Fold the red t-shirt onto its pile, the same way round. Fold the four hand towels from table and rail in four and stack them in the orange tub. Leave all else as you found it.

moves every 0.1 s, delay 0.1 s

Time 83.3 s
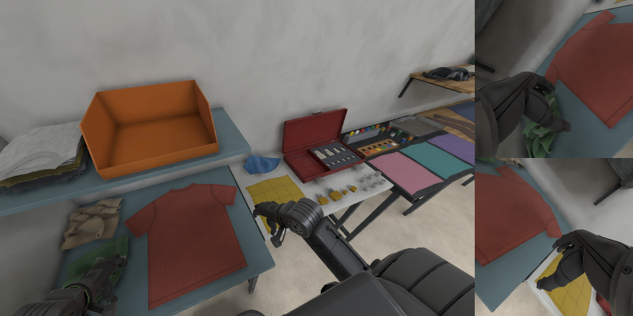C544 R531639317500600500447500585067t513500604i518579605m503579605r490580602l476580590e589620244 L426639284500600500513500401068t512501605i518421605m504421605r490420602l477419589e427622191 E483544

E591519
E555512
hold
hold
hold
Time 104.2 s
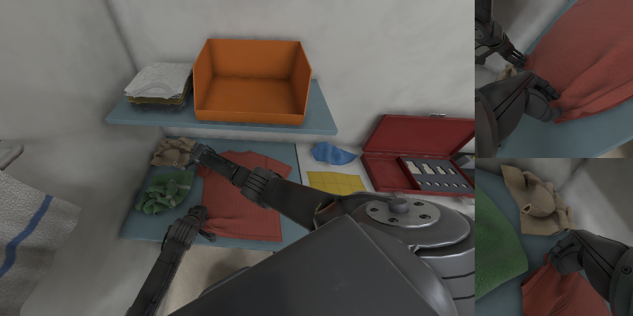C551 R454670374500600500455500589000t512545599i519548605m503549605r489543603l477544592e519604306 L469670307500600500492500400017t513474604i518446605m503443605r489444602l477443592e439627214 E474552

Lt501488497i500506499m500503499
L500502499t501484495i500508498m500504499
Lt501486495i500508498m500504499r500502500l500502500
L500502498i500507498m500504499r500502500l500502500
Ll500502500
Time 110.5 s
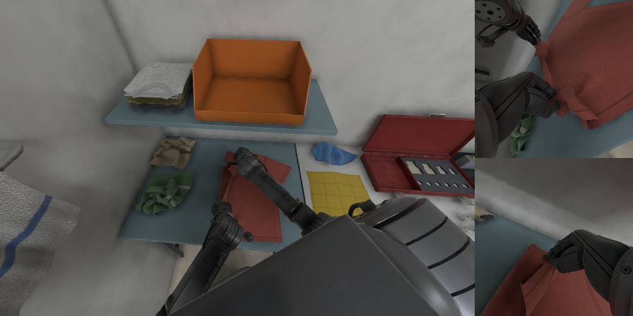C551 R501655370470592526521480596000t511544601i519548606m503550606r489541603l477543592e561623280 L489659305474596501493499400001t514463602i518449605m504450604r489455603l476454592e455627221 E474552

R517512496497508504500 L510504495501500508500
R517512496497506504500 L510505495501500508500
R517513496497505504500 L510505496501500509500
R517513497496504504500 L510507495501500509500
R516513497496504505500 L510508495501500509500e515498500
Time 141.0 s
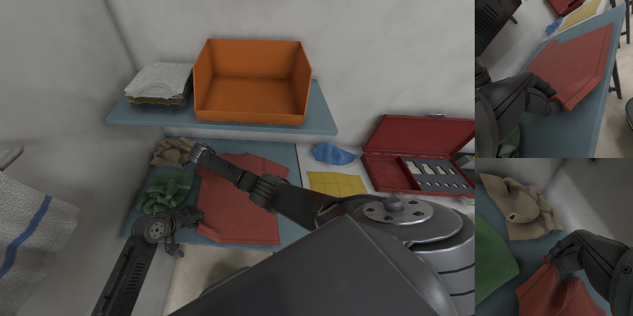C551 R456662373499600506468494595000t511544601i519546605m503550606r489541603l477543592e525608304 L466663301513599502433510427000t513462603i518450606m504451604r490456602l477454592e430624212 E474552

hold
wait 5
L500499499501501500500t501489495
Lt500493497i500508497m500503499r500498500l500499500
L500499499502502500500t500503500i500503499m499500500r500495500l500495500
L500500499502502500500t499511502i500497500m500497501r500492500l500493500
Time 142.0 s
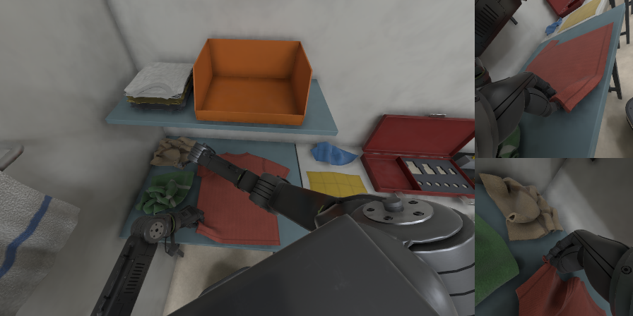C551 R456662373499600506468494595000t511544601i519546605m503550606r489541603l477543592e525608304 L466663301513599502432511427000t513463603i518451606m504450605r489455602l477454592e429624212 E474552

L500500498502503500500i500498500m500498501r500494500
L500500498502502500500t499513501i500492500m500493500r500491500l500493500
L500500498502503500500t500504500i500498500m500498500r500497500l500497500
L500501498503504499500t500506500i500494500m500494500r500494500l500493500
L500501498503505499500r500496500
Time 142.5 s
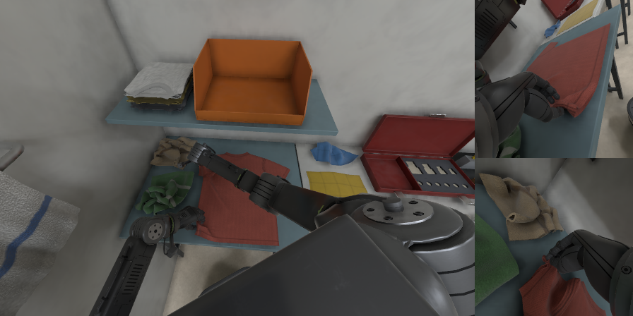C551 R456662373499600506468494595000t511544601i519546605m503550606r489541603l477543592e525608304 L466663301513599505430513430018t512476604i518446605m503445605r489446602l477445592e428624212 E474552

L500501497505508498500m500497500
L499501495506511497500
L498502493506513497500
L498502491506513497500
L498502492505511497500
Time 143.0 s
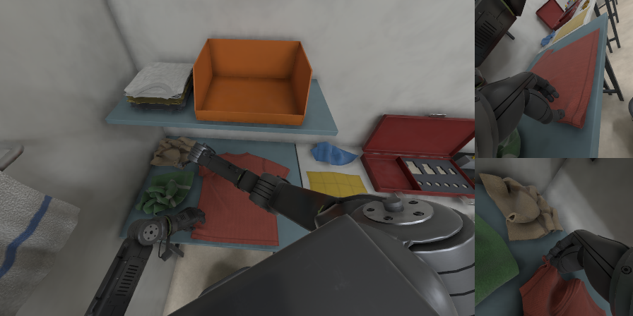C551 R456662373499600506468494595000t511544601i519546605m503550606r489541603l477543592e525608304 L465664300517598509423519439024t512479604i518442605m503442605r489442602l477440592e425623211 E474552

L499502493505509498500
L500501495503506499500
hold
hold
hold
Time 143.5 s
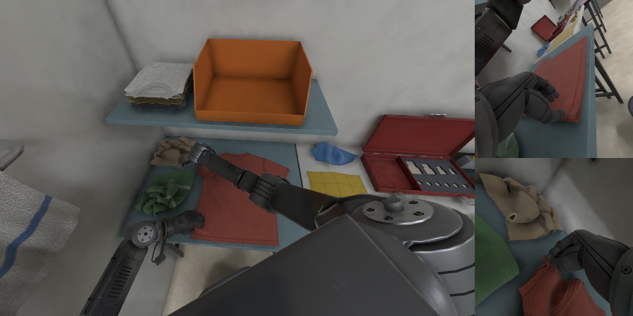C551 R456662373499600506468494595000t511544601i519546605m503550606r489541603l477543592e525608304 L465665298520597513417524450024t512479604i518442605m503442605r489442602l477440592e423622210 E474552

hold
L499500498499501502500t500501500m500499500
L497500497498503504500t500502500i500499500m500498500r500498500l500498500
L495501496496505507500
L494502495495507509500t500502500i500498500m500498500r500498500l500498500
L495504495494508511500
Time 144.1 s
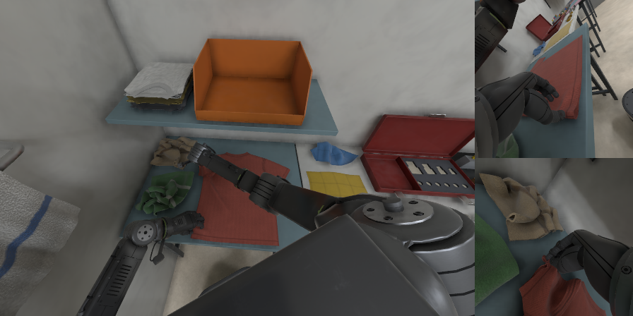C551 R456662373499600506468494595000t511544601i519546605m503550606r489541603l477543592e525608304 L464665297516598509414519453027t512480604i518441605m503440605r489440602l477438592e422621211 E474552

L497505496494508512500l500499500
L499508498495506510500
L500509499496504508500
L501510499497501506500
L501509499
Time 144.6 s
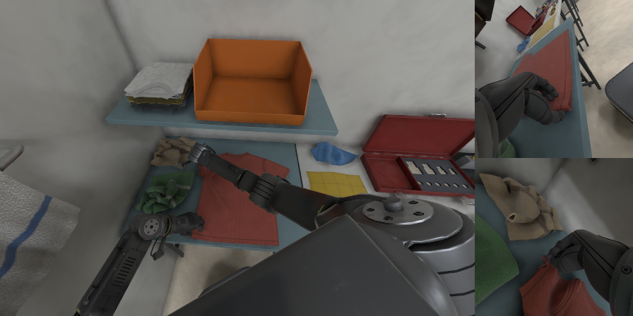C551 R456662373499600506468494595000t511544601i519546605m503550606r489541603l477543592e525608304 L462668295503600501409504460029t512481604i518440605m503439605r489439602l477437592e420620216 E474552

L501506499499500503500
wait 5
L501501499i499499500
hold
hold
L500501500
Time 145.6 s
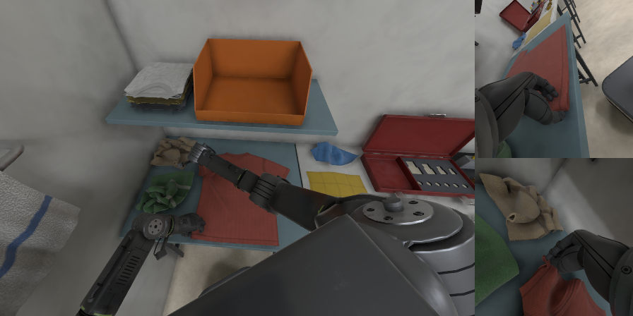C551 R456662373499600506468494595000t511544601i519546605m503550606r489541603l477543592e525608304 L462670295500600500409500460029t512481604i517440605m503440605r489439602l477437592e421621217 E474552

hold
Lt501497500i500501500m500501500r500505500l500505500
L501501500t501490498i500505499m500502499r500506500l500506500
Lt502483496i500509498m500504499
Lt502483495i500510498m500505499r500503500l500503500
L500501499t501490497r500502500l500502500
L500501499t500498500i500503500r500503500l500503500
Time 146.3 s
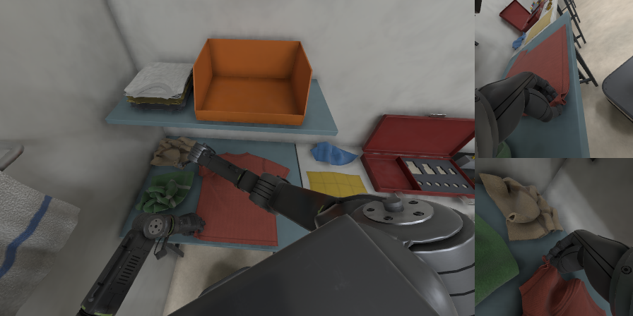C551 R456662373499600506468494595000t511544601i519546605m503550606r489541603l477543592e525608304 L462670296500600500409500460010t514467601i517447604m503443604r489445602l477443592e421621218 E474552

Lt499504502i500500501r500503500l500503500
L501501499t499506502i500499501m500501501r500503500l500503500
Lt499505502l500503500
L500502499t499504502i500498501r500502500
L500502499t500503502r500501500l500501500
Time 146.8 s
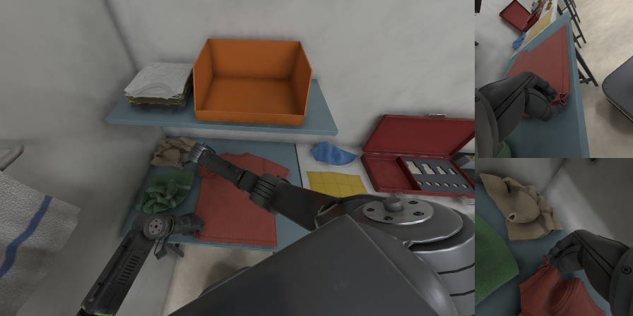C551 R456662373499600506468494595000t511544601i519546605m503550606r489541603l477543592e525608304 L462670296500600500409500460010t513470603i517449604m503446604r489449602l476448592e421621218 E474552

Lt500504501i500496501m500499501r500498500l500497500
L501501499t500506501i500495501m500498501r500494500l500494500
Lt500506500r500494500l500494500
Li501494501m500497501
Lt500502500i501494501r500498500
Lt500499500i501496501m500499501r500501500l500501500
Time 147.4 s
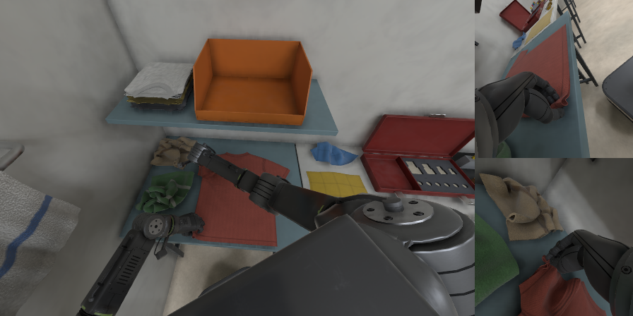C551 R456662373499600506468494595000t511544601i519546605m503550606r489541603l477543592e525608304 L462670296500600500409500460019t513477604i517447604m503445605r489444602l476442592e421621218 E474552

Lt500494499i500500501r500506500l501506500
Lt501488497i500504499m500502499
Lt501483495i499508498m500504499
Lt501486495l500502500
L501501499t501491497r500501500
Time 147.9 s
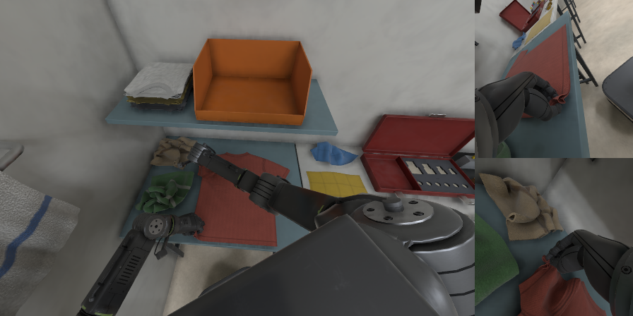C551 R456662373499600506468494595000t511544601i519546605m503550606r489541603l477543592e525608304 L462671296500600500409500460003t513464601i517451604m503448604r489450602l477448592e421621218 E474552

Li500505499m500502500r500502500l500502500
Lm500502500
L501502500t501495498r500502500l500502500
Lt500498500i500503500r500502500
Lt501493498i500505499m500503500l500501500
L500501499t501491497i500506499l500501500
Lt501489496i500506498m500503499r500502500l500502500
L501502499i500507498m500504499
Lr500502499l500502500
hold
L501501499t501488495i499508497r500502500
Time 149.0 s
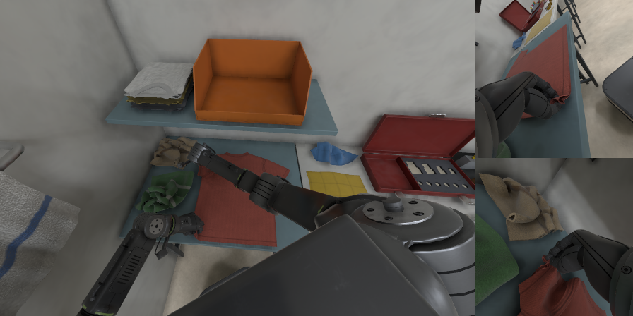C551 R456662373499600506468494595000t511544601i519546605m503550606r489541603l477543592e525608304 L463670296500600500409500460001t513465602i517452605m503452604r489455603l477454592e421621218 E474552

Ll500501500
hold
hold
L501502500
hold
hold
L501501499m501503499
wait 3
R501495497501501502500 L502498499501500501500
R502490495502503505500 L503494499503501503500
R504483492504504508500 L505489498505502505500
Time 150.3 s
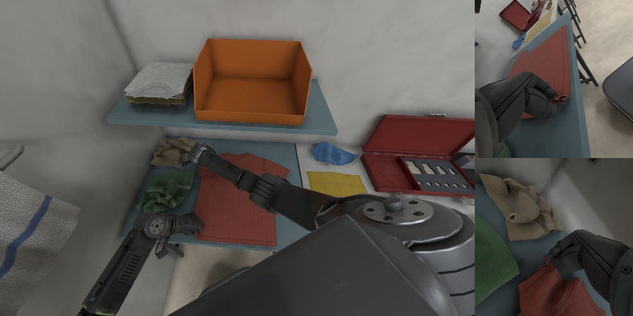C551 R456662373498600506468494595000t511544601i519546605m503550606r489541603l477543592e525608304 L463670296500600500409500460001t513465602i517452605m504452604r489455603l477454592e421621218 E474552

R505478491505506511500 L506485498507502507500
R508477491506507512500 L507484497507502507500
R510478491506508513500 L507484497507502507500
R513481492506509513500e524512490 L508486497506502507500
R515483494506509512500e525508494 L508488498506502506500
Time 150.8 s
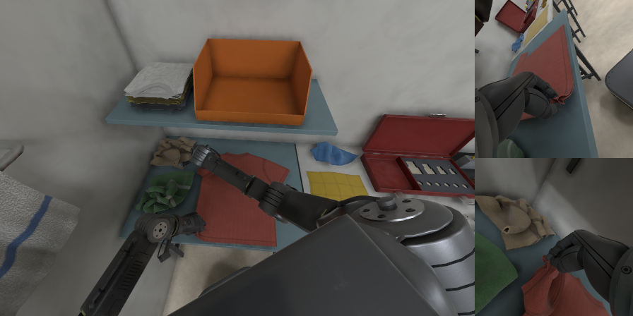C551 R458654370484598514479483596000t511544601i519546605m503550606r489541603l477543592e534615298 L465665295491599509408495462001t513465602i517452605m504452604r489455603l477454592e421621216 E474552

R512488496504507508500e519504498 L506492498504502504500
R508493497502504505500
hold
R501499499
hold
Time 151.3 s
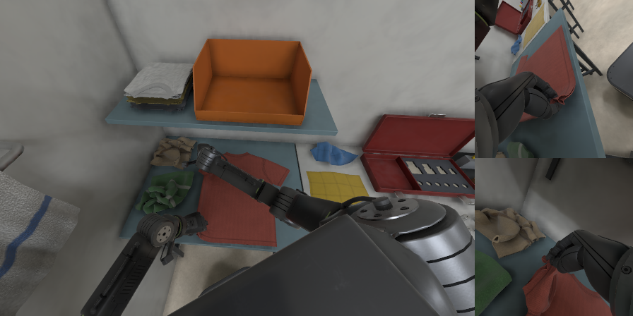C551 R461650369476595520488477597000t511544601i519546605m503550606r489541603l477543592e539616298 L467662295487598514407493464001t513465603i517452605m504452604r489455603l477454592e421621215 E474552

hold
R508494498502503503500 L504496499502500502500
R517490496503506507500 L507492498503501504500
R524488495505509510500 L510491497504502506500
R528489494506510511500 L511492496504502506500
